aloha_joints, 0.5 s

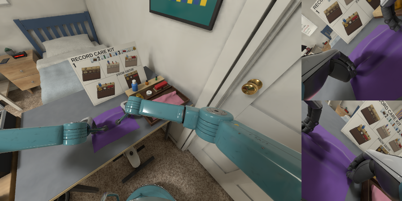R joints 67 -3 -85 71 29 -59 52, 512 132 21, 1 1 -100, 85 52 2, 0, tips 16 41 122, 21 54 124, 5 54 123. L joints 68 61 -99 128 19 -84 112, 413 293 20, 0 1 -100, -86 -51 -1, 0, tips 16 -43 122, 21 -57 124, 5 -56 124. Torso joints 286. Base. Head 0 49. Camera 155 0 558, 66 0 -75, 0 -100 0
[1.194, 1.073, -1.735, 2.226, 0.337, -1.465, 1.949, 0.00, 0.016, -0.043, 0.122, 0.021, -0.057, 0.124, 0.005, -0.056, 0.124, 1.166, -0.053, -1.486, 1.243, 0.511, -1.038, 0.906, 0.00, 0.016, 0.041, 0.122, 0.021, 0.054, 0.124, 0.005, 0.054, 0.123, 0.286, 0.000, 0.000, 0.000, 0.001, 0.848]

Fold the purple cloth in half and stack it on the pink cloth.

[1.256, 1.105, -1.688, 2.302, 0.423, -1.527, 1.906, 0.00, 0.017, -0.050, 0.119, 0.021, -0.049, 0.122, 0.005, -0.054, 0.123, 1.267, -0.040, -1.514, 1.318, 0.598, -1.095, 0.949, 0.00, 0.016, 0.049, 0.119, 0.020, 0.047, 0.122, 0.005, 0.053, 0.123, 0.286, 0.000, 0.000, 0.000, 0.001, 0.848]
